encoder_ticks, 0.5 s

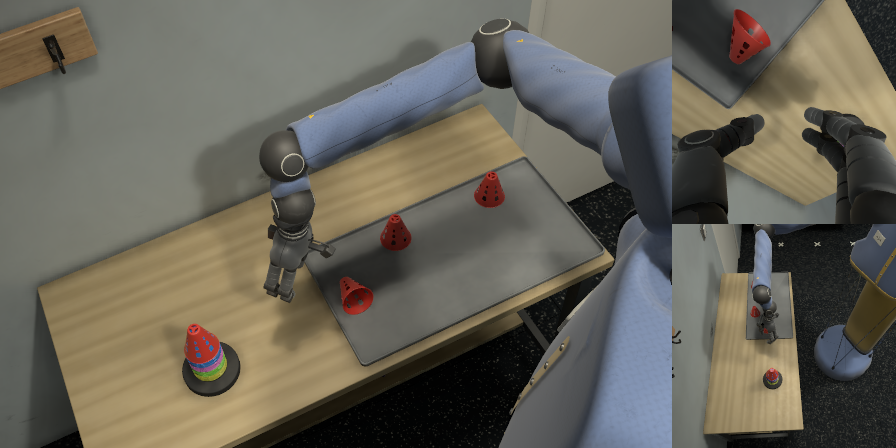R joints 65 36 -84 99 -77 -28 46, 745 -142 170, 15 3 -99, -21 98 0, 51, tips 0 -38 176, 15 36 178, -15 36 178. Torso joints 892. Base. Camera 56 487 1570, 39 -45 -80, -82 -57 -8
2784,2456,1094,3172,1167,1728,2572,51,0,-38,176,15,36,178,-15,36,178,892,0,0,2048

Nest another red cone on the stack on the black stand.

2896,2432,936,3097,1173,1937,2773,52,0,-38,176,15,36,178,-15,36,178,892,0,0,2048
